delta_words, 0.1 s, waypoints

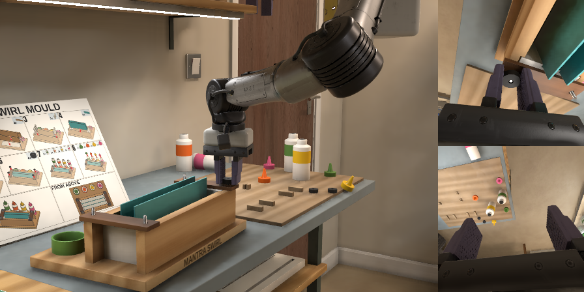R 134 -128 1981, 0 100 0, 52 0 85, 94. L 21 265 1208, 0 100 2, -96 0 29, 23. Base. Camera 388, 0 16 99, 100 0 0

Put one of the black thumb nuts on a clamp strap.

R right 0 tipaway 0 L right 0 cw 36 close 9 B500500500
